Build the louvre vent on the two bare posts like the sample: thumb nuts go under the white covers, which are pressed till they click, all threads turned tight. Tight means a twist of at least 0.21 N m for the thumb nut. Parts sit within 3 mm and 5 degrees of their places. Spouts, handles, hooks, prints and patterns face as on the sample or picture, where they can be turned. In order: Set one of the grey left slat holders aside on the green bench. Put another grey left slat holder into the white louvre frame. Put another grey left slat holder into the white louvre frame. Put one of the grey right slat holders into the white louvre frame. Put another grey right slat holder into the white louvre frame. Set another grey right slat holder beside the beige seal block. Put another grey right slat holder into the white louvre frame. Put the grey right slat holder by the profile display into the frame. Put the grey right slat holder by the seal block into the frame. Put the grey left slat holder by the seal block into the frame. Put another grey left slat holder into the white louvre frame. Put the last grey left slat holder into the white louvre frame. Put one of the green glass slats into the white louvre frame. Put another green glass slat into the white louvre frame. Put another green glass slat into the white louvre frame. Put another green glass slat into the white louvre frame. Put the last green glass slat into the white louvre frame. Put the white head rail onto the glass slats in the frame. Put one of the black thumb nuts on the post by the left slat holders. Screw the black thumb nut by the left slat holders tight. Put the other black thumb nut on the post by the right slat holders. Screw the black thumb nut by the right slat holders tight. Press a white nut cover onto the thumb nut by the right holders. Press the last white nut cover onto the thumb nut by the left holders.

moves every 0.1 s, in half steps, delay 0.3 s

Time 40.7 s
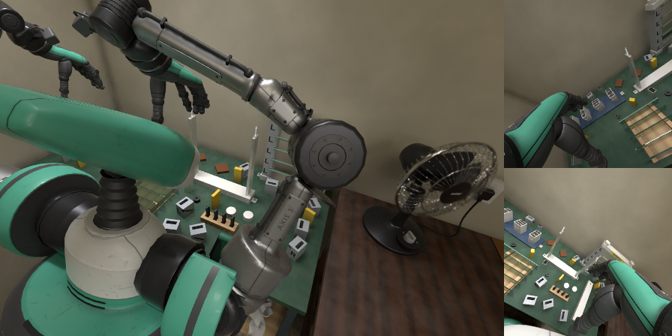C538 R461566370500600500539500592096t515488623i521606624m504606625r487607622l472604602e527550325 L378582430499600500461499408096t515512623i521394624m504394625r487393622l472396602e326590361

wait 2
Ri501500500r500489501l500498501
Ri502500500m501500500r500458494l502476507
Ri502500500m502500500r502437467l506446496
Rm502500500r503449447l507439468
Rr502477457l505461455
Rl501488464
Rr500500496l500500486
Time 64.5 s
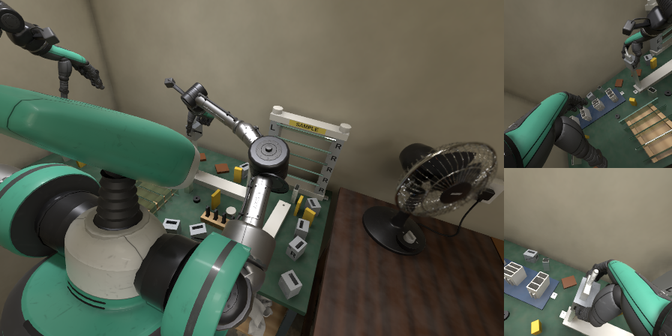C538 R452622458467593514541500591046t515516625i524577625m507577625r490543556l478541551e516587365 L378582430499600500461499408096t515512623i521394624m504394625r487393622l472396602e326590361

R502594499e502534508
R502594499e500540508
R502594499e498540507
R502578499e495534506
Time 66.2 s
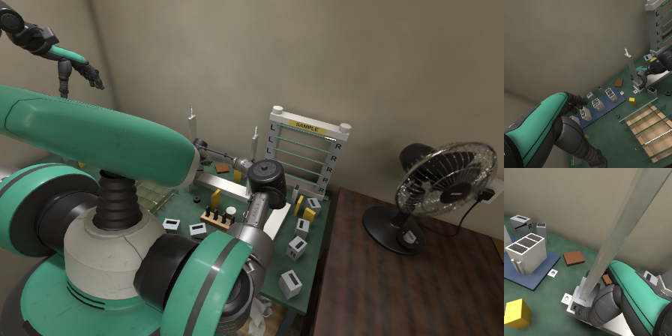C538 R453668459467593515541500591046t516516625i524577625m507577625r490543556l478541551e518606369 L378582429499600500461499408096t515512623i522395624m504394625r487406623l472401605e326590361

Ll501504474
Ll500500491
R500500500500500500500 Lr500500498
Lr500500498l500500498
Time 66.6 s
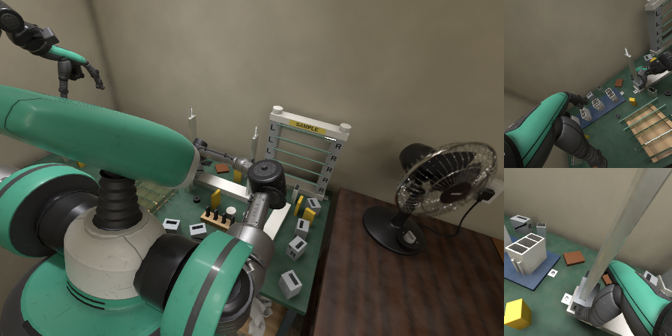C538 R453668459467593515541500591046t516516625i524577625m507577625r490543556l478541551e518606369 L378582429499600500461499408096t515512623i523394624m506394625r490460570l479462567e326590361

Lr500500498l500500498
Lr500500498
R500500500 Ll500500498
hold
hold
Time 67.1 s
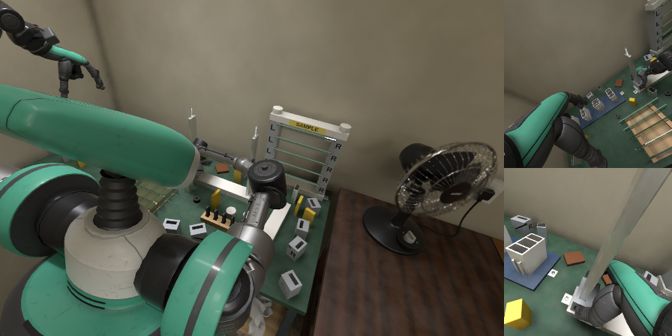C538 R453667459467593515541500591046t516516625i524577625m507577625r490543556l478541551e518606369 L378582430499600500461499408096t515512623i523394624m506394625r490460567l479461562e326590361

hold
Rt502539488i498480496m498481495 Li501502501
Rt501520496i499491499m499491498 Lt500494501i501509501m500506500
Rt500499500i499500500m501500500 Lt500489501i500514501m500512500
Ri500501500m501501500 Lt500489501i500512500m500512500
Rt500499500i500501500m500501500 Lt500489500i500503500m500511500
Rt500499500i500502500m500502500 Lt500494500i500503500m500505500
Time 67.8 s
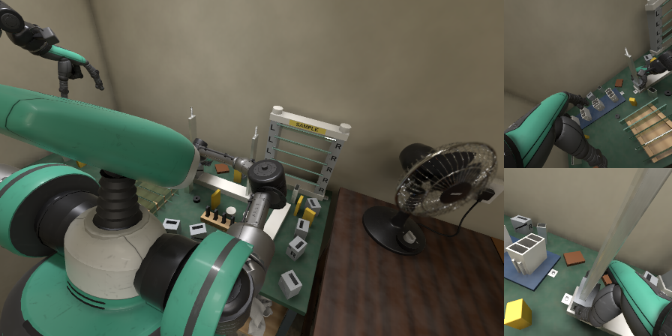C538 R453667459467593515541500591047t516516625i524577626m507578626r490543556l478541551e518606369 L378582430499600500461499408095t515509624i524401626m506397625r490460566l479461560e326590361

Rt500498500i500503500m500503500 Lt500499500i500501500m501500500
Rt499491500i500509500m500508500r500499502l500498502 Lt500490501i500507500m500504500r500499499l500499499
Rm499508500r500498506l500498505 Lt500498500i500501500m500502500r500499500
Rt499495500i500504500m499504500r500499504l501498505 Lt500492500i500502500m500504500r500500499
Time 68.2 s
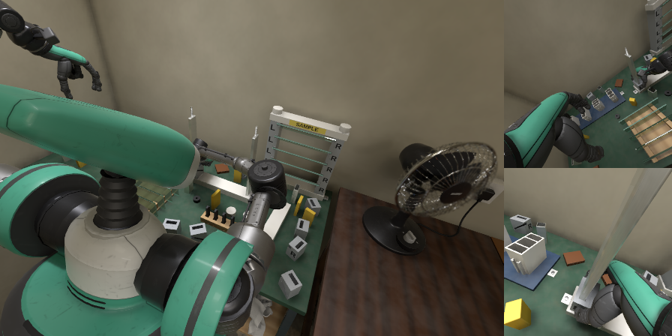C538 R453668459467593515541500591052t516513625i524580626m507580626r490543556l478541551e518606369 L378582430499600500461499408072t515497624i524409626m506409625r490460566l479461560e326590361

Rr500497504l501500502 Lt500503500i500498500m501500500r500500501
R508482498t500501500r500498504l500500502 L513514502499506498500t500503500m500499500
R517458493l500500502 L536538508498516494500m500499500
R525440480 L554560513495524491500e499550536
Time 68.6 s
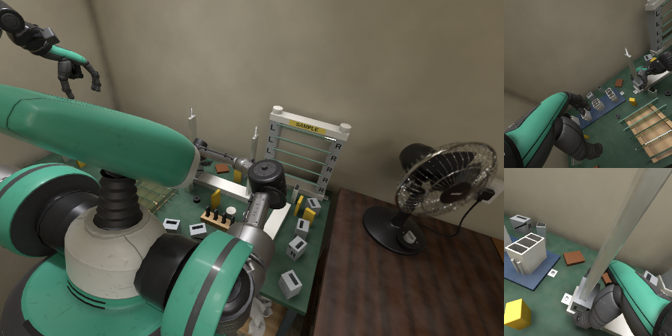C538 R453668459467593515541500591067t515506625i524587626m507587626r490541561l479539556e518606369 L378582430499600500461499408064t515491625i524412626m506412625r490460565l478460559e326590361

R528436462498502499500r500501502l501500502 L565570515495528489500e501534523
R524446436498504501500 L571574514493530490500e501524516
R517468411501506502500 L571576514493532490500
R514482397501506502500l500500501e559470459 L572576511493532490500
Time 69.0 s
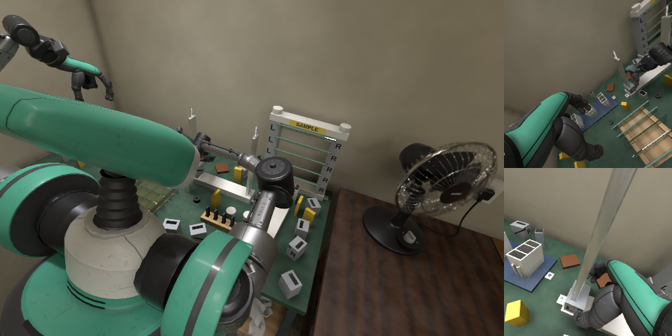C538 R456658456467593515541500591066t515506625i524587626m506587626r490539564l478539558e522602367 L386591432504600497449499414069t515495625i524411626m506411625r490460566l478460559e326596366

R518488394499506502500e554474458 L571578507493532490500
R526488396499508502500e555478454 L571576499491532490500
R536488399501508502500e557480447 L568574490491532490500
R548486406500508500500 L567574479489532491500
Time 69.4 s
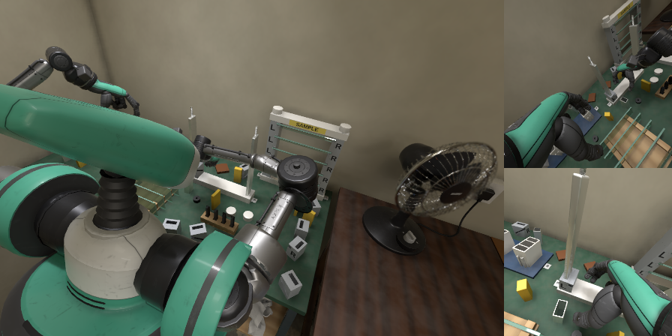C538 R460652437467593517545500589066t515506625i524587626m506587626r490540566l479539559e534595359 L402608434509599490430499428069t515495625i524411626m506411625r490460566l478460559e327602371

R561482414498508501500 L564572470489534493500
R575484425499508502500 L561572460489534493500
R586484438499508502500e567504406 L561568452489532493500
R594482450501508502500e560506396 L558564443488532495500
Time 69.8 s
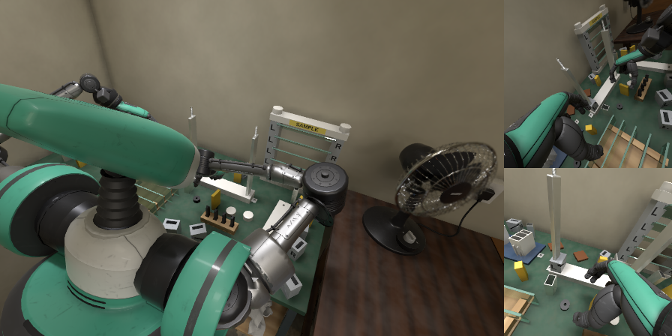C538 R469649416467592520551499586066t515506625i524587626m506587626r490540566l479539560e546590348 L416624431512597479415499447069t515495625i524411626m506411625r490460566l478460559e330608378

R597482462500508500500e554512391 L553562434488532495500
R600482471500506500500e546522390 L549560428488532495500
R602484477501506502500e532530394 L547560427487532498500
R605484480501508502500 L547556427487530498500
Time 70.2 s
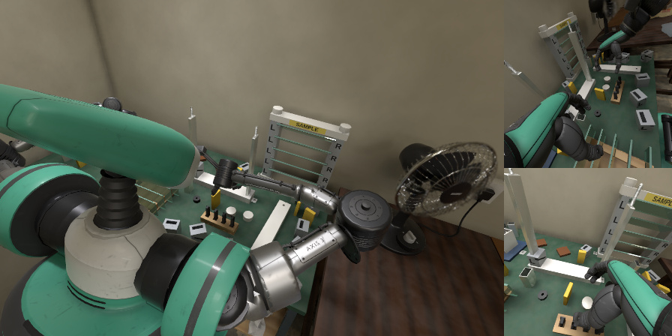C538 R488645404467592523556499583066t515506625i524587626m506587626r490540566l479539560e560591329 L429639419509594469405500470069t515495625i524411626m506411625r490460566l478460559e333616384

R605484480500508500500 L549556426487530500500
R603482481500508500500 L543552435489528499500
R603482481501506502500 L536542447491522499500
R603482481501506502500 L522526464496514499500
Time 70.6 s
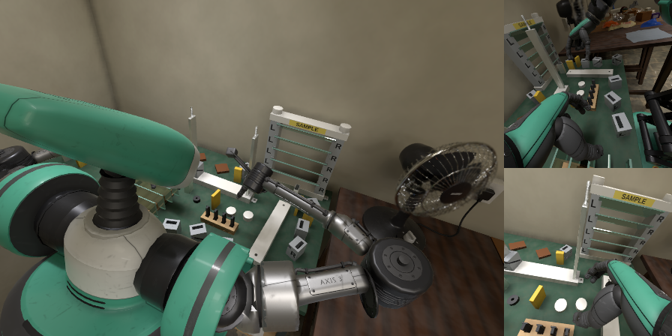C538 R510641400467591525560499580066t515506625i524587626m506587626r490540566l479539560e567597305 L439651403503591458400500493069t515495625i524411626m506411625r490460566l478460559e339625388

R603482481502508499500 L509510483498506501500
R603482481502508499500
R603482481500508500500
R593486484500508500500
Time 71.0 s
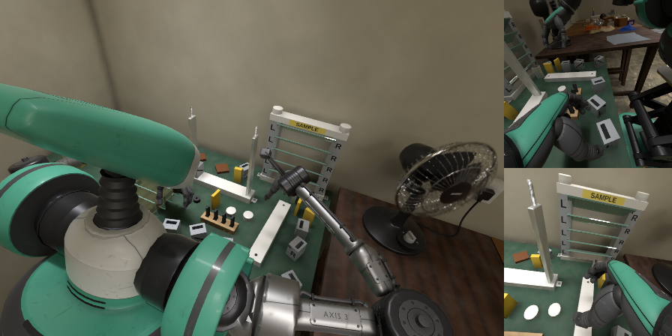C538 R532637396467590527564500577066t515506625i524587626m506587626r490540566l479539560e568605287 L445659393497588453400500508069t515495625i524411626m506411625r490460566l478460559e346635392

R576488487
R548492492500504500500
R520496496
hold
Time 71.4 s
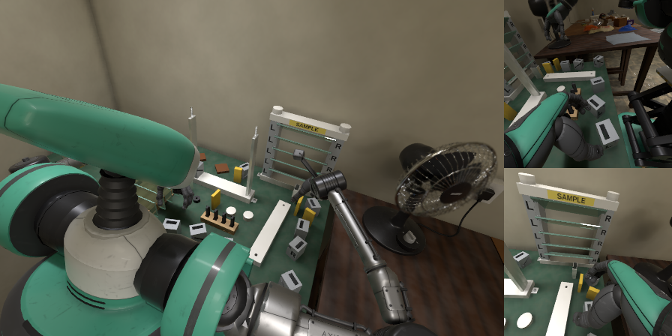C538 R553634392468590530568499574066t515506625i524587626m506587626r490540566l479539560e566609277 L445659393496588453400500507069t515495625i524411626m506411625r490460566l478460559e346635392

hold
hold
L499504498m500501500
L496526489t500498500
L495550478t500490500i500504500m500505500r500500498l501500499
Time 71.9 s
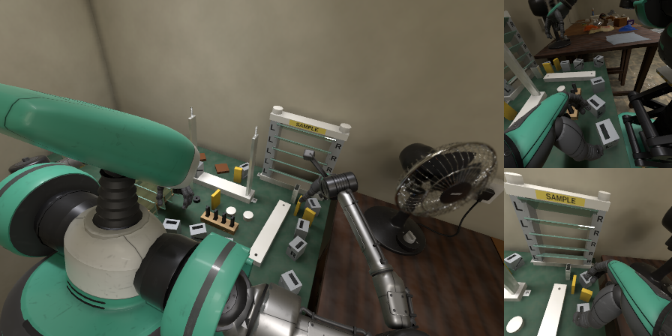C538 R557633391469590530569500573066t515506625i524587626m506587626r490540566l479539560e565610275 L445659393496588453400500507069t515495625i524411626m506411625r490460566l478460559e346635392

L496556472t500498500i500501500m500501500r499500500l501500500
L496552474501502498500t500490499i500506500m500506499r500500498l500500499
L497548476t500505500i500499500m500498500r500500501l500501501
L497540478500500500500m500498500
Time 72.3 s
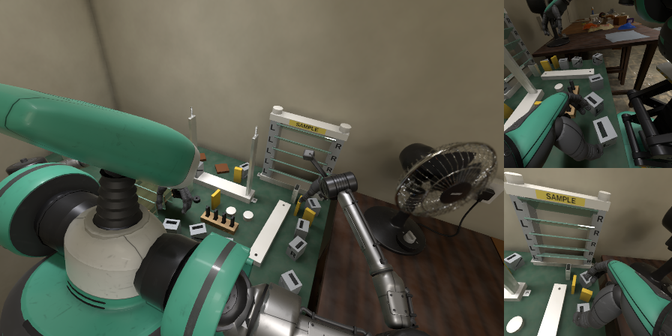C538 R557633391469590530569500573066t515506625i524587626m506587626r490540566l479539560e565610275 L445664390496588453400500507065t515492625i524412626m506413625r490460566l479460559e344636390

L500524485
hold
L500500500
hold
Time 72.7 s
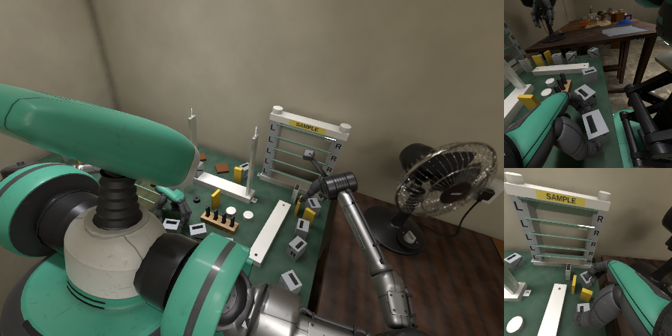C538 R557633391469590530569500573066t515506625i524587626m506587626r490540566l479539560e565610275 L444675385497588453400501508063t515491625i524413626m506414625r490460566l479461559e342637387

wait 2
Lt500497500i500504500m500505500
hold
Lt500497500i500504500m500505500
Lt500497500i500504500m500505500
Lt500497500i500504500m500505500
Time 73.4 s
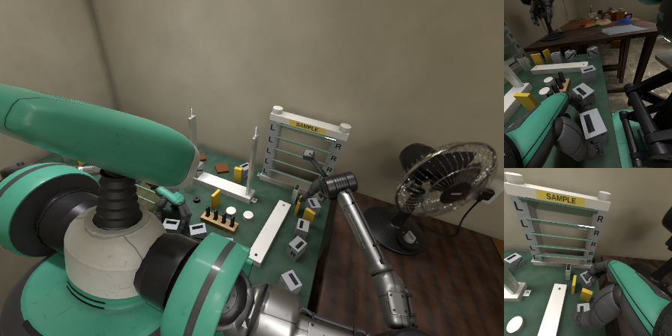C538 R557633391469590530569500573066t515506625i524587626m506587626r490540566l479539560e565610275 L444676384497588453400500508065t515494625i524413626m506414625r490460566l479461560e342637387

Lt500497500i500505500m500505500
Lt500497500i500505500m500505500
Lt500496500i500505500m500505500
Lt500501500i500506500m500501500
